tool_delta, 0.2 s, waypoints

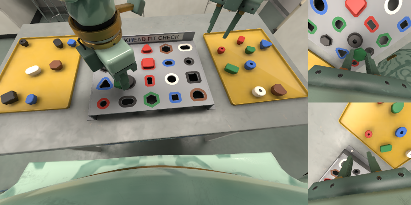R 199 250 356, -1 100 0, 86 1 -50, 40. L -84 255 178, -1 100 0, 63 1 -78, 31. Base. Head -2 66. Camera 357, 0 91 41, 100 0 0

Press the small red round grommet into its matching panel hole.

R526527512500500494500 L528544502499501503490 B500500500
